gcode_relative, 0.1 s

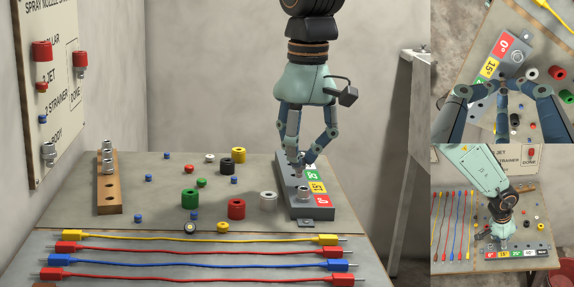R 264 -241 75, -1 1 -100, 97 25 0, 12, tips 0 -12 146, 13 8 146, -13 8 146. Camera 229 575 373, 19 -92 -33, -98 -21 2

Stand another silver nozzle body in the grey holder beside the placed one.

G91 G1 X-0.5 Y-0.2 Z-2.1 A0.3 B-0.7 C0.0 S0.1
